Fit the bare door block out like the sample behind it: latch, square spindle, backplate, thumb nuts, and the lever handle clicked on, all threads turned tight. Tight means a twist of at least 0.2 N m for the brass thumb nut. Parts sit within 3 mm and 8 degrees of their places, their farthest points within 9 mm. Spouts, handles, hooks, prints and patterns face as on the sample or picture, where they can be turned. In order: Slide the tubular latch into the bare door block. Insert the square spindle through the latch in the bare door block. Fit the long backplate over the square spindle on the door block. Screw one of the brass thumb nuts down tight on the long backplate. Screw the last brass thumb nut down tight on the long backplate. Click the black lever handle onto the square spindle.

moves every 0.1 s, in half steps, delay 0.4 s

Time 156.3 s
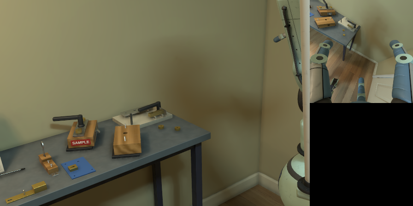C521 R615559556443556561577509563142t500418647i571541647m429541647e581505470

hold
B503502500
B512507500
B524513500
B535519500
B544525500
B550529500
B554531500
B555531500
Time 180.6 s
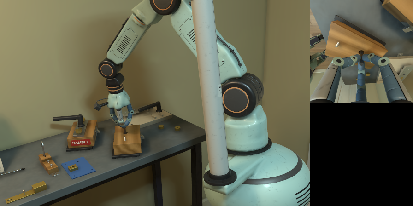C521 R457638567508599511496489599005t500490645i510505646m490505646e508517531

R504506502495500506500
R506506505489500510500
R507506508486500511500
R506508507486500511500t500505497i490496494m510496494
R504508506491500509500
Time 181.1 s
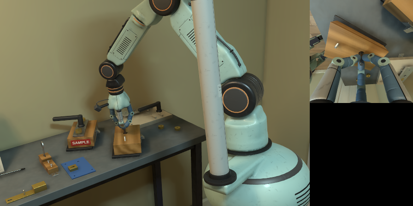C521 R457640567507599510497490599005t500490645i510505646m490505646e508517531

R501510503
R500510500
R500512500
R500512500
R500510500
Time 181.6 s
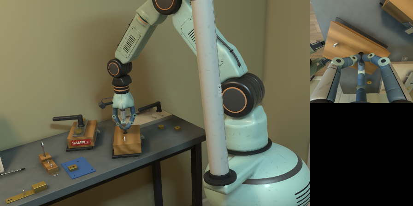C521 R458642568498600500497500600005t500490645i509505645m490505645e510517535

R500506500
hold
hold
Rt500504498i492497496m508497496
Rt500502500i497499499m503499499
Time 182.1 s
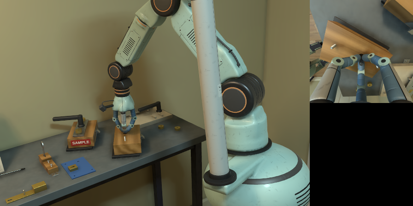C521 R458645568498600500497500600005t500490645i509505645m490505645e509519536

Rt500499500i501500500m499500500
Rt500497500i503501500m497501500
Rt500495500i504502500m496502500
Rt500483500i514509500m486509500
Rt500474501i522513501m478513501
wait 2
Ri505503500m495503500
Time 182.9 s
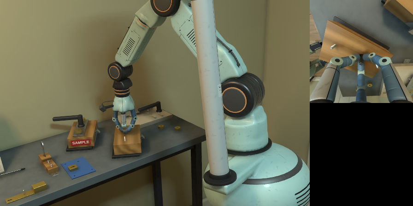C521 R458645568498600500497500600011t500487646i512506646m488506646e509519536

hold
Ri501501500m499501500
hold
hold
R500498500
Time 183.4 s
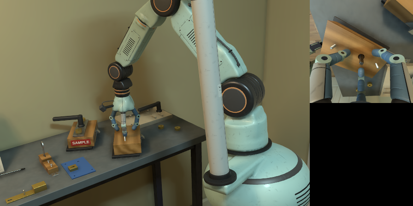C521 R458645568498600500497500600060t500461647i533519647m467519647e509519536

R500484500
R499468502500498500500
R500456520500488500500
R498450543501474498500
R495464579501462498500
R494480609501456498500
R493494626498456499500
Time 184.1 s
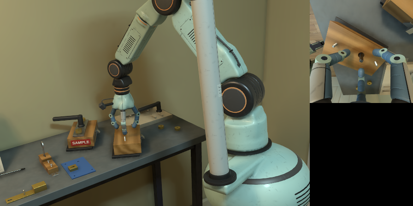C521 R458642568498600500497500600062t500461647i534520647m466520647e511517535

R492498628500458500500
R493502626503458499500
R493502626503456499500
R493502626501456498500
R493504622500458500500
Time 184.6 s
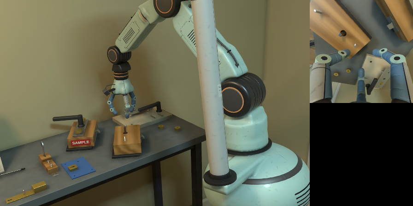C521 R456633591499600499463500593063t500461647i534520647m466520647e511522544

R493514607502460501500
R493522587502464501500
R496526553502474501500
R497526525502482501500
R498514508
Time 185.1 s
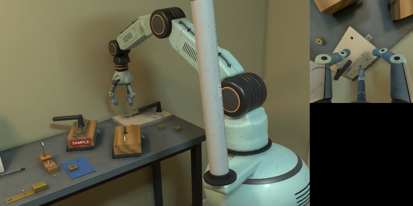C521 R454634625500600498430501571063t500461647i534520647m466520647e507543562

hold
R500500500502500501500
hold
R500500500
R500502500
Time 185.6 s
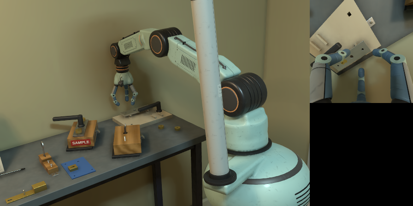C521 R453640638500600499416500554063t500461647i534520647m466520647e505559571

R500510500
R500520500
R500532500502500501500
R500538500
R500538500
